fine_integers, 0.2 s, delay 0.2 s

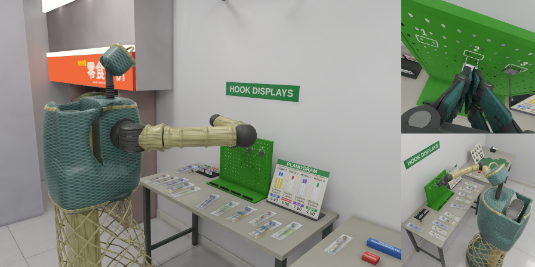R 840 -76 319, 66 7 -75, 10 -100 0, 2. Base. Camera -499 -1481 798, 59 78 -21, 80 -60 2
83997,-7572,31860,-29003,-1444,-11039,241,0,0,0

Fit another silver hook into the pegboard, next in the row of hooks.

84932,-7450,32137,-28982,-1447,-11048,1,2,0,-1
